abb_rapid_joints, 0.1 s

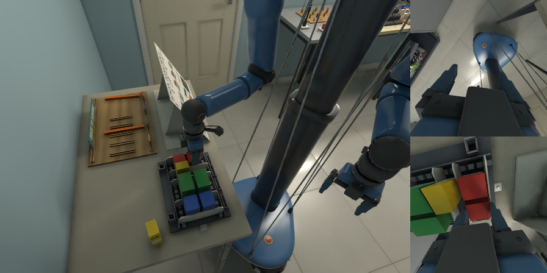R joints 8 -25 121 0 -95 26, 282 -245 76, 1 -1 -100, -55 -83 0, 49. L joints 6 -49 144 0 -96 -6, 150 223 153, 0 0 -100, 0 -100 0, 94. Torso joints 845. Base. Camera 645 98 762, -51 -41 -76, -65 76 3
T_ROB_R: MoveAbsJ [7.8,-24.8,120.6,-0.3,-95.0,25.7], vmax, fine, tool0;
T_ROB_R: g_MoveTo 49.2;
T_ROB_L: MoveAbsJ [5.9,-48.9,144.4,0.0,-95.5,-6.1], vmax, fine, tool0;
T_ROB_L: g_MoveTo 94.0;
Set_torso [845.0];
Set_base [0.0,0.0,0.0];

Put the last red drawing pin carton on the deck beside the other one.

T_ROB_R: MoveAbsJ [7.8,-24.8,119.9,-0.3,-94.4,25.7], vmax, fine, tool0;
T_ROB_R: g_MoveTo 61.3;
Set_base [0.1,-0.1,0.0];
